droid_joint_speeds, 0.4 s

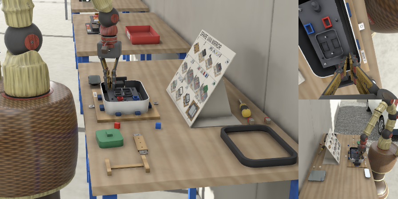R joints -9 -5 39 119 0 27 -43, 395 59 59, 0 0 -100, -79 61 0, 8. Torso joints 229. Base. Camera -467 -1617 658, 50 80 -33, 85 -53 1

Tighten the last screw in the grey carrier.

[0.03, 0.02, 0.00, -0.03, 0.00, 0.03, 1.89, 0.90, 0.000, 0.000, 0.000, 0.000]
